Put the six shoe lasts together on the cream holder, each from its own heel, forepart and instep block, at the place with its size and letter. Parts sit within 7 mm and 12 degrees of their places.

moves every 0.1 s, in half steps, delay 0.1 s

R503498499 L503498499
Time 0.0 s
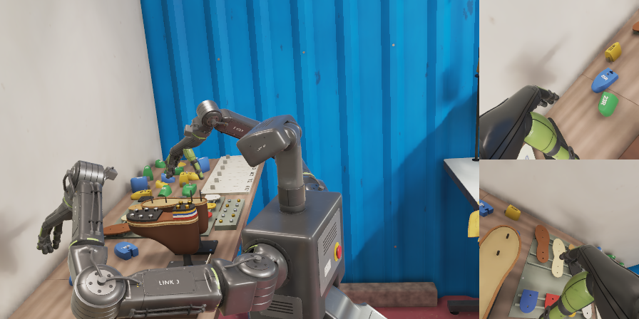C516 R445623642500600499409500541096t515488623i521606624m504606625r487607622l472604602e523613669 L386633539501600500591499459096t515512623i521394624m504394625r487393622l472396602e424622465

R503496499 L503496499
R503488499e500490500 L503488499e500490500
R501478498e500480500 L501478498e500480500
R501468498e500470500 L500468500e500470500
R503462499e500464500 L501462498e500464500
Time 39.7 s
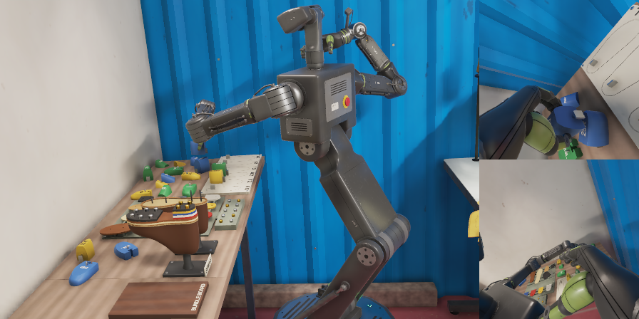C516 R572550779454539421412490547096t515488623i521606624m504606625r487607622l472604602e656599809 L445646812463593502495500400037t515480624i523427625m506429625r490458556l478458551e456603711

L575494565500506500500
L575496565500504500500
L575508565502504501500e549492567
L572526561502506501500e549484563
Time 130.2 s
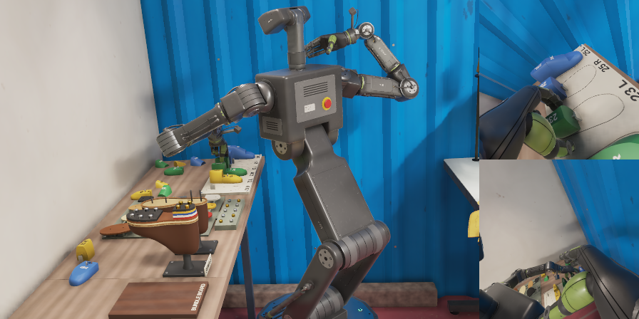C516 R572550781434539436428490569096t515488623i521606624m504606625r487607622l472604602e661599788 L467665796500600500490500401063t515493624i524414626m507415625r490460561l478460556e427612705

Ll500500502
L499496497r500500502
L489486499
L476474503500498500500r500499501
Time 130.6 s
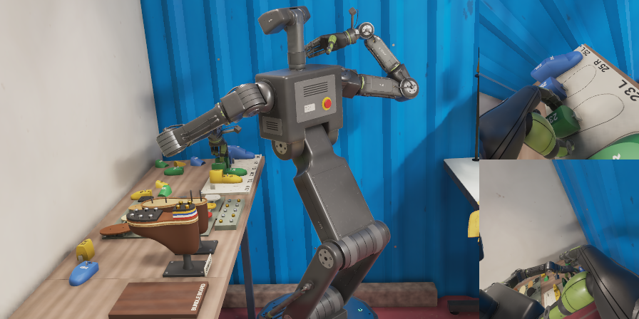C516 R572550781434539436428490569096t515488623i521606624m504606625r487607622l472604602e661599788 L467664796500600500490500401062t515492624i523415626m507414625r490461565l478461559e427612705

L448474510r500499501
L421482514500496500500
L407488516500496500500
L405492515
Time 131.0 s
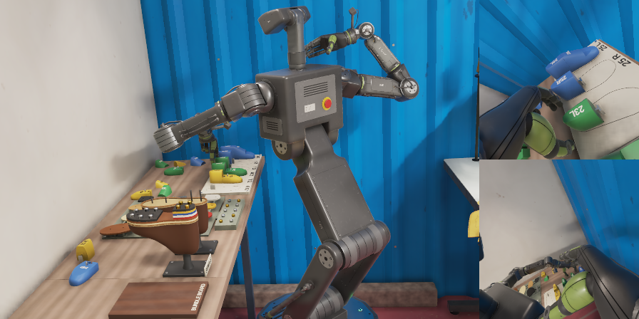C516 R572550781434539436428490569096t515488623i521606624m504606625r487607622l472604602e661599788 L454660798500600500492500400062t515492624i523415626m507414625r490460566l478461559e426608703

L403494514500498500500
L404496517500496500500
L406496518500496500500
L407496516500496500500
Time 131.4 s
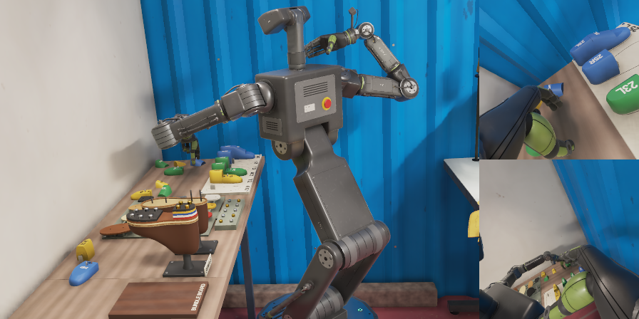C516 R572550781434539436428490569096t515488623i521606624m504606625r487607622l472604602e661599788 L433659802500600500495500400062t515492624i523415626m507414625r490460566l478461559e424604703

L418498512500496500500e498490517
L435496510
L462496505
L486498502
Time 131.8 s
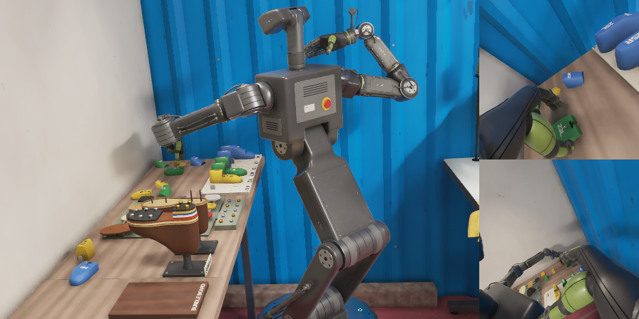C516 R572550781434539436428490569096t515488623i521606624m504606625r487607622l472604602e661599788 L417659805501600499497500400062t515492624i523415626m507414625r490460566l478461559e424603707

L498498499
hold
hold
hold
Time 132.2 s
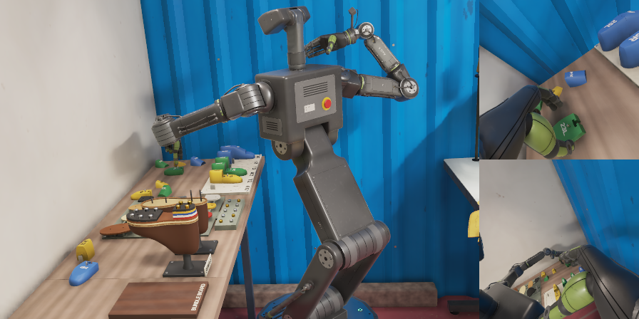C516 R572550781434539436428490569096t515488623i521606624m504606625r487607622l472604602e661599788 L416659805500600500497500400062t515492624i523415626m507414625r490460566l478461559e424603708

L501512498500498500500
L501524498
L501532498
L501534498
L501536498
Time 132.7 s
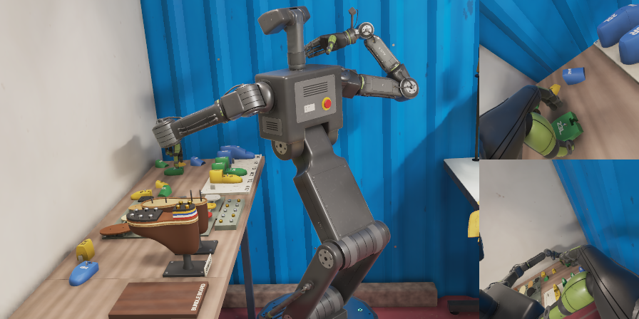C516 R572550781434539436428490569096t515488623i521606624m504606625r487607622l472604602e661599788 L416663805500600500497500400062t515492624i523415626m507414625r490460566l478461559e425605708

L501532498
L499520497
hold
hold
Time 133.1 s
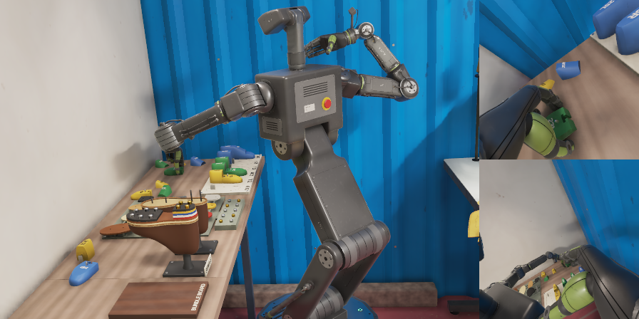C516 R572550781434539436428490569096t515488623i521606624m504606625r487607622l472604602e661599788 L416670805500600499497499400062t515492624i523415626m507414625r490460566l478461559e426608709

hold
hold
hold
L503496499
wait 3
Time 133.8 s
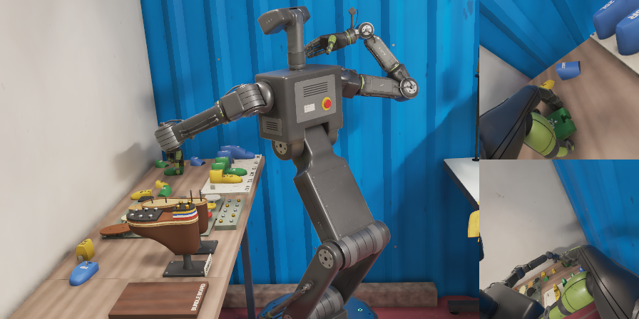C516 R572550781434539436428490569096t515488623i521606624m504606625r487607622l472604602e661599788 L416670805500600500497500400062t515492624i523415626m507414625r490460566l478461559e426607709

Lt500488500i500510500m500512500
hold
Lt500489500i500511500m500512500
Lt500501500i500501500m500501500
Lt500495499i500501499m499503499r500500499
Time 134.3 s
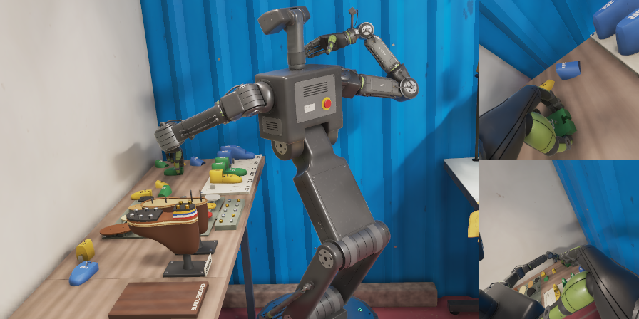C516 R572550781434539436428490569096t515488623i521606624m504606625r487607622l472604602e661599788 L416670805500600500497500400045t515484625i523425626m507423626r490460566l478461559e426607709

Lt501489498i500503499m499505498r500500497l501500497
Lt501485498i500506499m500506498
Lt500487498r500500497
Lt500485498i499508499m500509498r500500497l501500498
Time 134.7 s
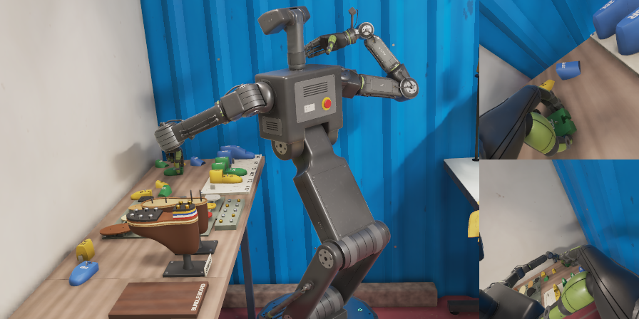C516 R572550781434539436428490569096t515488623i521606624m504606625r487607622l472604602e661599788 L416670805500600499497499400044t516483624i524425625m506423625r490460564l479461557e426607709

Ll501500498
Lr500500497l500500498
Lr500500497l500500498
hold
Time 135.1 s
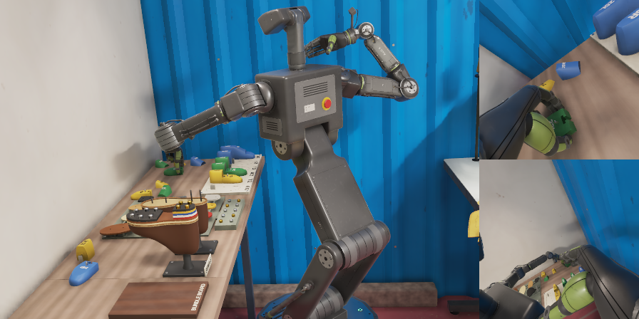C516 R572550781434539436428490569096t515488623i521606624m504606625r487607622l472604602e661599788 L416670805500600499497499400043t515483624i523426625m506424625r490460560l479461554e426607709

L501496498500496500500r500499498l500499498
L504490497500488500500
L504486496500478500500
L507488495500468500500r499499498l500499499
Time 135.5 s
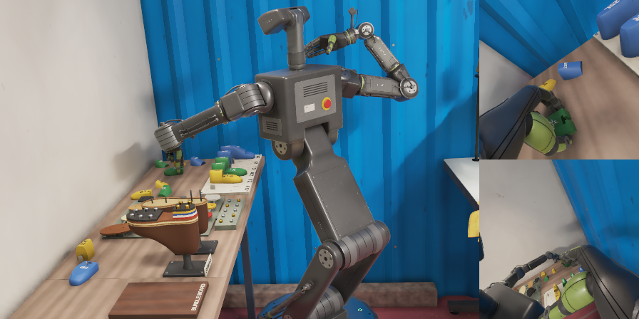C516 R572550781434539436428490569096t515488623i521606624m504606625r487607622l472604602e661599788 L417669805501600499504499400043t515483625i523426625m506424625r490459558l479460552e426607708

L510492494502464501500
L513494493502464501500
L514494494500464500500r500498499l500499499e501504498
L517496493500464500500e500500500
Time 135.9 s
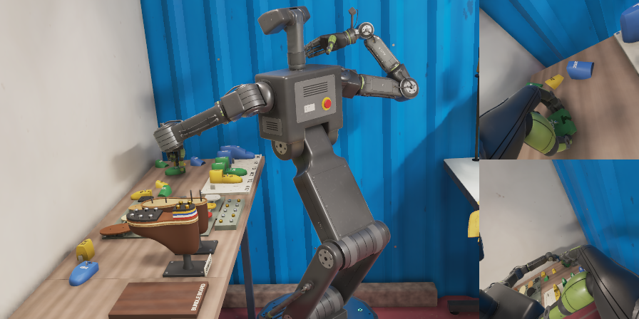C516 R572550781434539436428490569096t515488623i521606624m504606625r487607622l472604602e661599788 L419668804500600500529500404043t515483625i523426625m506424625r490458556l478459551e426607706

L518496491500464500500e503508504
L519496489500462500500e506514505
L522498491500462500500
L524496492500464500500
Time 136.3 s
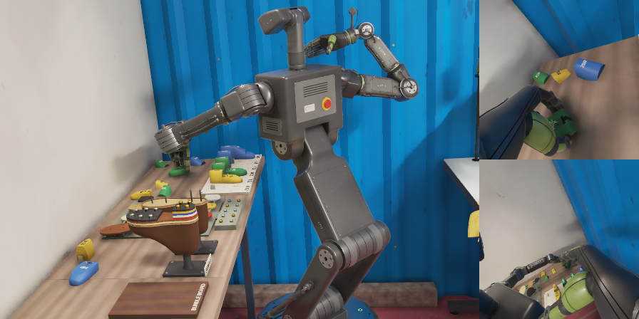C516 R572550781434539436428490569096t515488623i521606624m504606625r487607622l472604602e661599788 L423667802500600500554500416043t515483625i523426625m506424625r490457556l478458551e426609706

L523498489500464500500
L522498488500464500500
L521500490500464500500
L518500491500464500500
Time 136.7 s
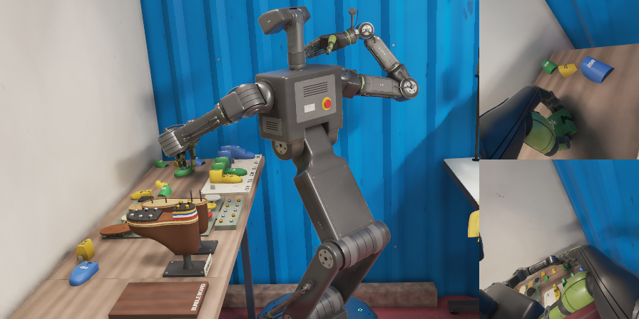C516 R572550781434539436428490569096t515488623i521606624m504606625r487607622l472604602e661599788 L428667800500600500575500434043t515483625i523426625m506424625r490457556l478458551e428613709

L517502493500464500500
L514502494500464500500
L513502493500464500500e512510530
L510502494500464500500
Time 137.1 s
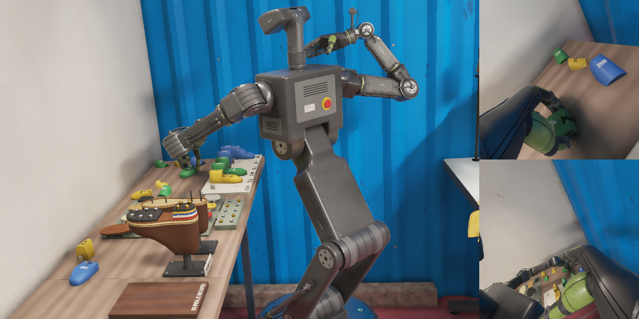C516 R572550781434539436428490569096t515488623i521606624m504606625r487607622l472604602e661599788 L431668799500600500590500457043t515483625i523426625m506424625r490457556l478458551e431617714

L509504496500468500500
L507506495498476499500
L504506496498486499500
L501502498500494500500
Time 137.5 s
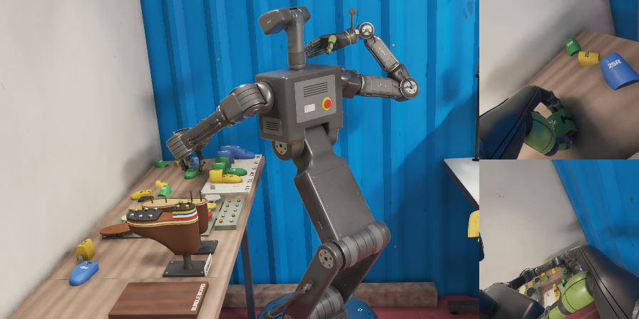C516 R572550781434539436428490569096t515488623i521606624m504606625r487607622l472604602e661599788 L433669799500600500597500477043t515483625i523426625m506424625r490457556l478458551e434619719

L499500497
hold
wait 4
L498500499
hold
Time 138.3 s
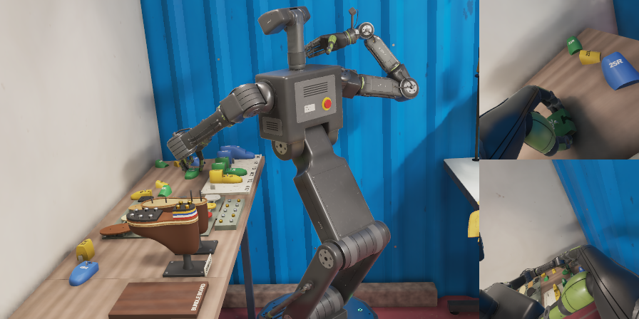C516 R572550781434539436428490569096t515488623i521606624m504606625r487607622l472604602e661599788 L433670798500600500598500478043t515483625i523426625m506424625r490457556l478458551e434620720

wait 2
Lt500492499i500503499m500504499
Lt500499500i500501500m500501500
L499498497t500502500i500498500m500498500
Lt500504500i500496500m500496500
Lt500509500i500489500m500490500r500501502l500501501
Lm500492500r500503503l501503503
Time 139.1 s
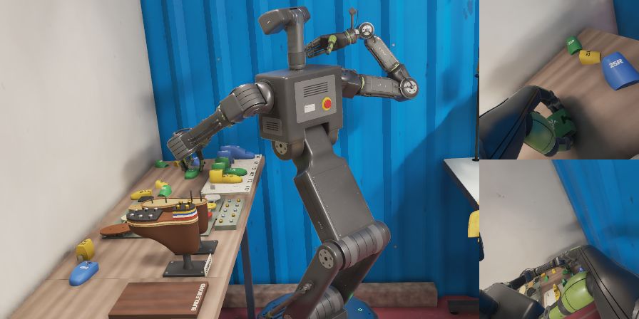C516 R572550781434539436428490569096t515488623i521606624m504606625r487607622l472604602e661599788 L433670799500600500598500478048t515485625i523424625m506422626r490457556l478458551e434620720

Lt500505500i500494500m500496500r500501505l500501504
Lt500501500r500501504l500501503
L501498498t500499500r500499505l501501506
Lr500501505
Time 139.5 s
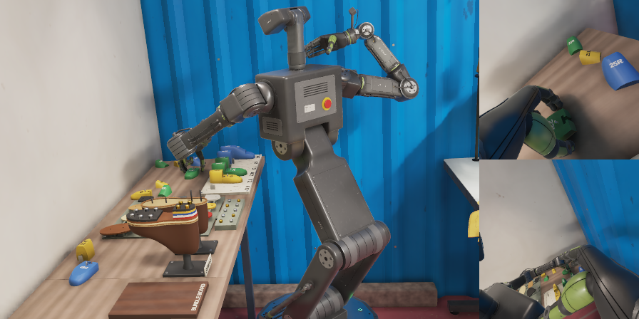C516 R572550781434539436428490569096t515488623i521606624m504606625r487607622l472604602e661599788 L433670798500600500598500478063t515493625i524415625m506414626r490459560l478460554e434620720

L499488497503500499500r500501504
L497470496505500498500r500500502
L496458496514500498500r500500501
L496460496527500496500
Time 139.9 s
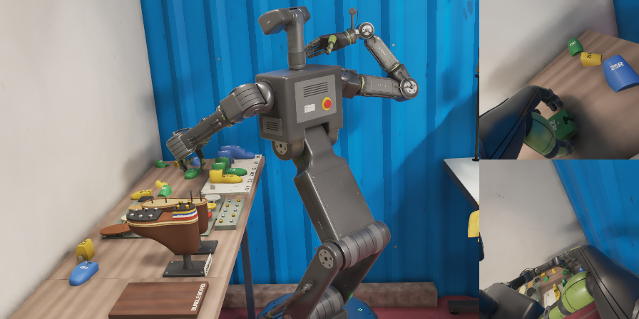C516 R572550781434539436428490569096t515488623i521606624m504606625r487607622l472604602e661599788 L433667798501600501598500478062t515492625i524415625m506415626r490460565l479461559e434619719

L494466495532500494500
L493470492528500494500
L494478495519508498500
L496490498511524505500e487484464
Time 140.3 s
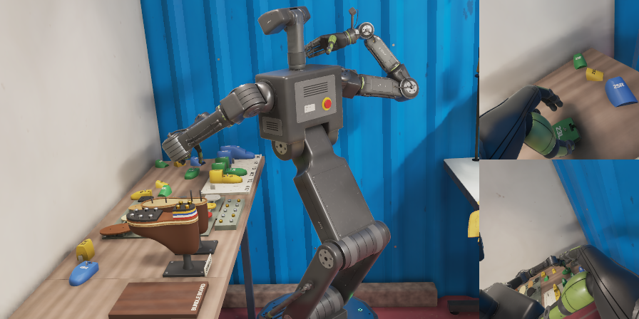C516 R572550781434539436428490569096t515488623i521606624m504606625r487607622l472604602e661599788 L432659798504598521598501479062t515492625i524415625m506415626r490460566l479461559e431618710

L500496500505546512500
L500498500503566517500
L499500497504578520500
L499498497505582521500
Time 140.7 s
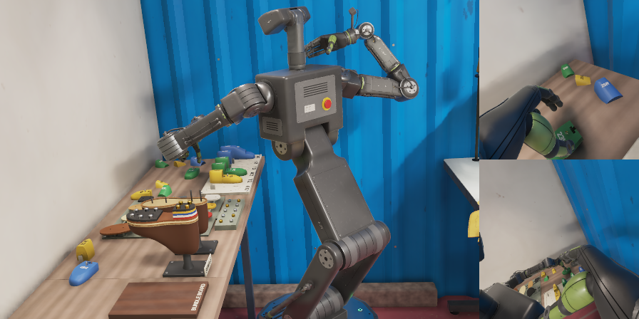C516 R572550781434539436428490569096t515488623i521606624m504606625r487607622l472604602e661599788 L432658799505597525586509449062t515492625i524415625m506415626r490460566l479461559e428614700

L499498497503582521500e485454454
L500498500503582521500
L500500500504572518500
L500500500504558513500e486450497
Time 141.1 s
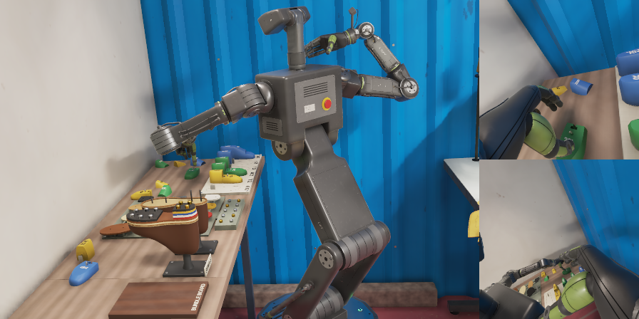C516 R572550781434539436428490569096t515488623i521606624m504606625r487607622l472604602e661599788 L432658798505597524538521410062t515492625i524415625m506415626r490460566l479461559e425605690

L500498500503548513500
L498496499503544513500
L498500499502542510500
L498498499502540510500
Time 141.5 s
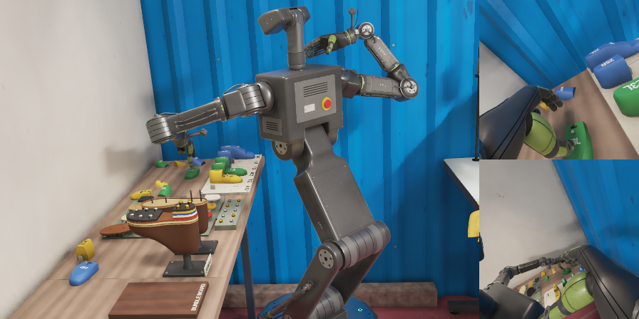C516 R572550781434539436428490569096t515488623i521606624m504606625r487607622l472604602e661599788 L432658798505597525499525403062t515492625i524415625m506415626r490460566l479461559e422595691

L502498501502540510500e503516508
L503498499502542510500
L503500499502554514500e511550514
L501498498504570518500
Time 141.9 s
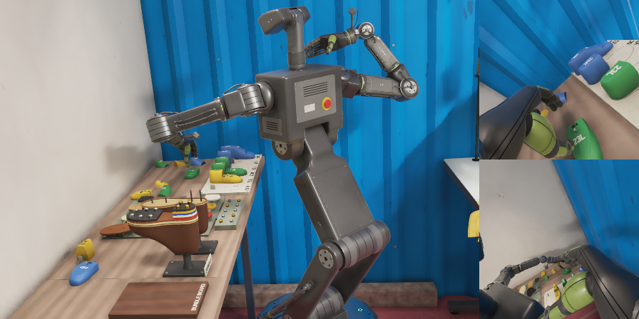C516 R572550781434539436428490569096t515488623i521606624m504606625r487607622l472604602e661599788 L432658798505597525469525408062t515492625i524415625m506415626r490460566l479461559e422597693

L502500496505578521500
L500496500507582521500
L500498500504582522500
L503498499503582521500
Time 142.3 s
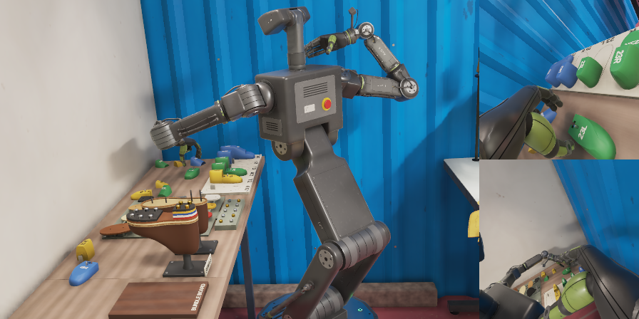C516 R572550781434539436428490569096t515488623i521606624m504606625r487607622l472604602e661599788 L432658798505597526422520440062t515492625i524415625m506415626r490460566l479461559e424604703

L501500498503580521500e510486581
L501500498504580522500
L501498498504570520500
L501498498502552514500
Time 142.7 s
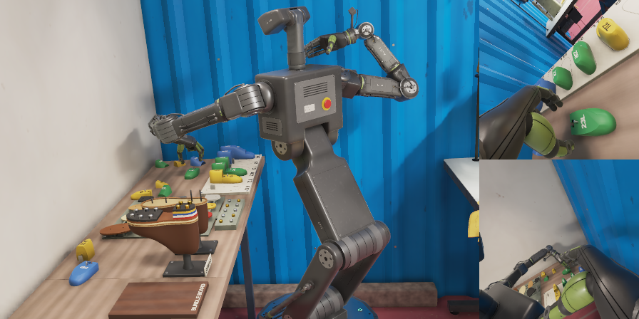C516 R572550781434539436428490569096t515488623i521606624m504606625r487607622l472604602e661599788 L432658799506596526400507497062t515492625i524415625m506415626r490460566l479461559e426603720

L499498497500530509500
L499498497500512504500
hold
hold
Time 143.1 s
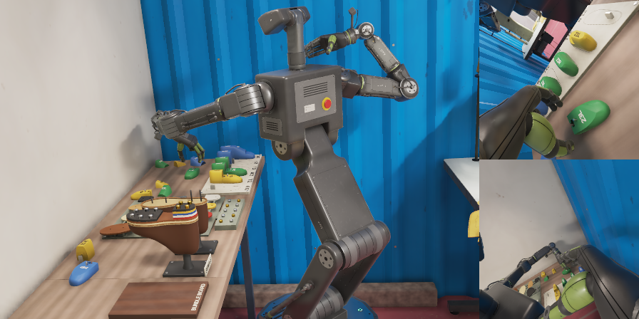C516 R572550782434539436428490569096t515488623i521606624m504606625r487607622l472604602e661599788 L432658799506597525403500523062t515492625i524415625m506415626r490460566l479461559e428601727

L503508495500496500500
L504520493
L503532495500496500500
L502538496
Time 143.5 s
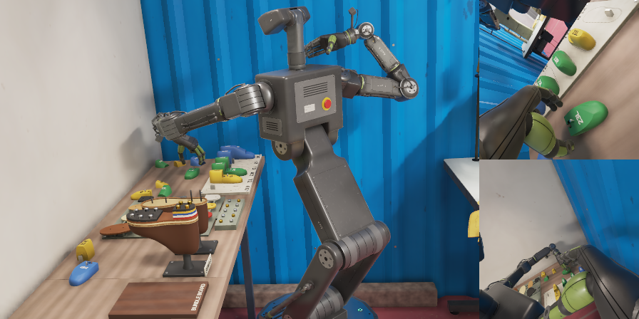C516 R572550781434539436428490569096t515488623i521606624m504606625r487607622l472604602e661599788 L432661798505597525402500521062t515492625i524415625m506415626r490460566l479461559e428602726

L501540498
L501536498e507510508
L501522498
hold
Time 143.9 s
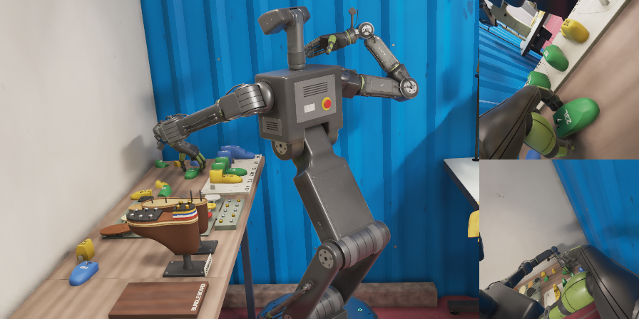C516 R572550781434539436428490569096t515488623i521606624m504606625r487607622l472604602e661599788 L432669798505597525402500520062t515492625i524415625m506415626r490460566l479461559e430606727

hold
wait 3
L499496497
hold
hold
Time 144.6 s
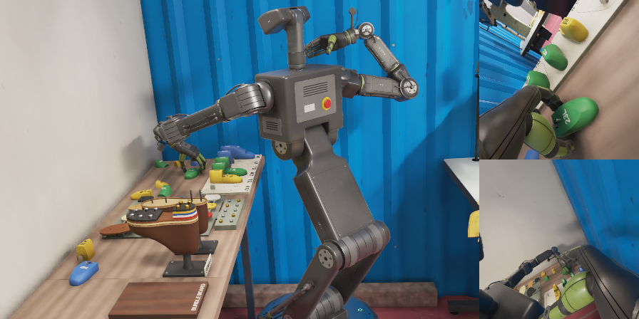C516 R572550781434539436428490569096t515488623i521606624m504606625r487607622l472604602e661599788 L432670798505597525402500520062t515492625i524415625m506415626r490460566l479461559e430606727

hold
Lt500489500i500512500m500512500
hold
Lt500490500i500512500m500513500
Lt500501500i500501500m500504500
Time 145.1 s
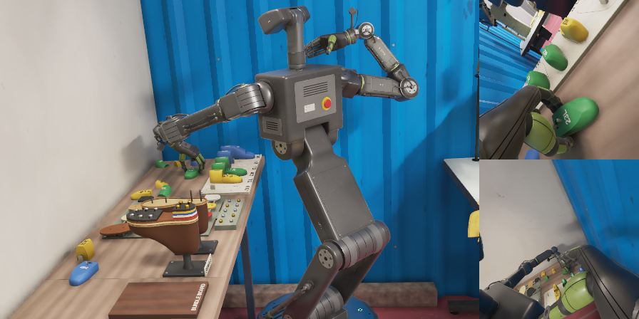C516 R572550781434539436428490569096t515488623i521606624m504606625r487607622l472604602e661599788 L432670798505597525402500520046t515485625i524423626m506424626r490460566l479461559e430606727

Lt501488498i499506499m500505498r500500499l500500499
Lt503473493i499512497m499510495r500500497l500500498
Lt504463489i498517496m499514494l501500497
Lt503466490r500500497
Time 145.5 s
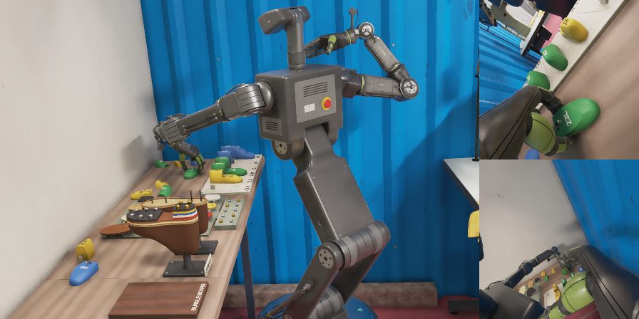C516 R572550781434539436428490569096t515488623i521606624m504606625r487607622l472604602e661599788 L432670798505597525402500520042t515483624i524425626m506427625r490460565l479461558e430606727

Lt503465489i498521495m500518494r500500497l501499497
hold
Lt503465489r500500497l500500498
Lr500500497l500500498
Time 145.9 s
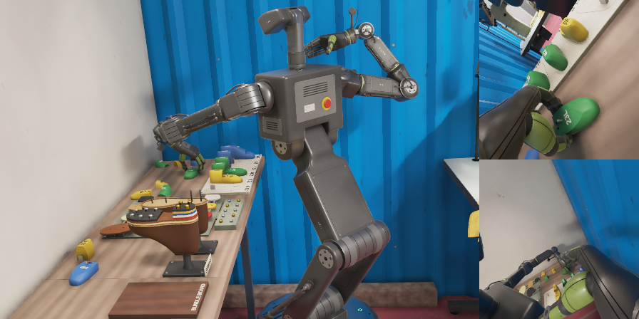C516 R572550781434539436428490569096t515488623i521606624m504606625r487607622l472604602e661599788 L432670798505597525402500520041t515482624i524425625m507427625r490460561l479460555e430606727

hold
L504482497
L508454497i498520495r500499498l500499498
L513444496500492500500
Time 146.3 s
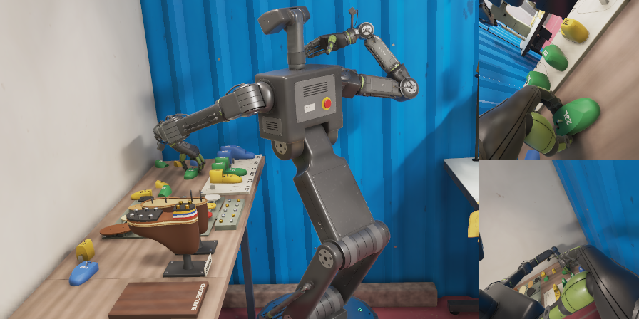C516 R572550781434539436428490569096t515488623i521606624m504606625r487607622l472604602e661599788 L433669798505597525402500520041t515482624i524425625m507427625r490460558l479460553e430605727

L520454496500478500500
L526466497500466500500r499499499l500499499
L531474496500462500500e483490449
L534476495501462498500
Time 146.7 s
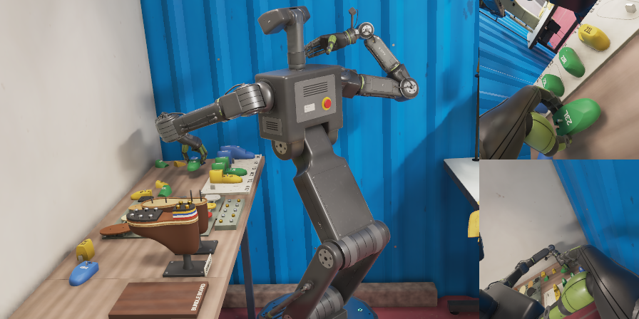C516 R572550781434539436428490569096t515488623i521606624m504606625r487607622l472604602e661599788 L437659798501597525400499505041t515482624i524425625m507427625r490459557l478459551e426603719

L538476495501464498500m499517495r500498499
L540478496500462500500
L540480496500462500500
L540482496500462500500
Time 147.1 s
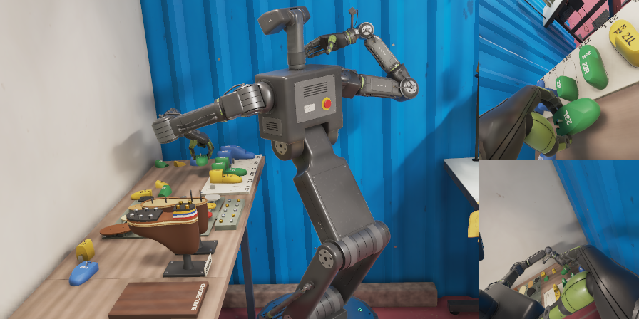C516 R572550781434539436428490569096t515488623i521606624m504606625r487607622l472604602e661599788 L444654797494597524403499477041t515482624i524425625m507427625r490457556l478459551e424601710

L539482497500462500500
L538482497501462498500
L538482497501462498500
L538482497500462500500e496484491
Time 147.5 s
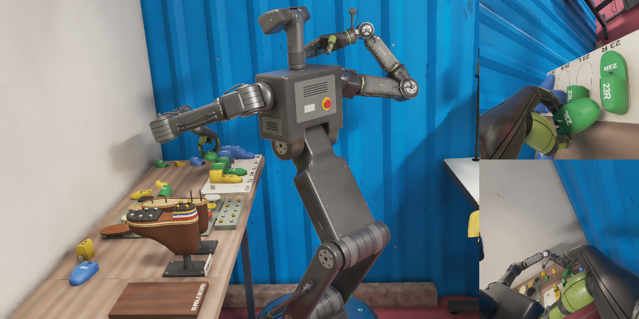C516 R572550781434539436428490569096t515488623i521606624m504606625r487607622l472604602e661599788 L453651797487597521413499451041t515482624i524425625m507427625r490457555l478459551e423599704

L538482497500462500500e496484498
L538482497501462498500
L537482498501462498500
L535484497500462500500
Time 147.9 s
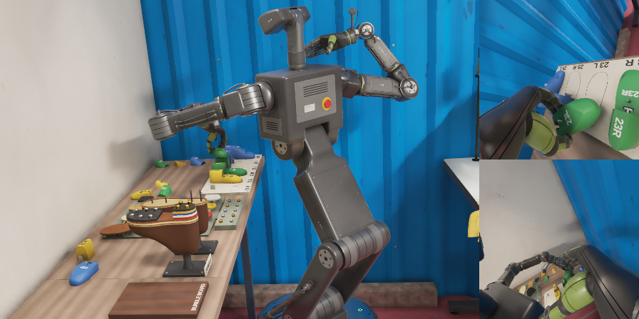C516 R572550781434539436428490569096t515488623i521606624m504606625r487607622l472604602e661599788 L461647796481597517430499428041t515482624i524425625m507427625r490457555l478459551e422596703

L535484497500462500500
L532486498501462498500
L528490498501460498500
L526496497500460500500
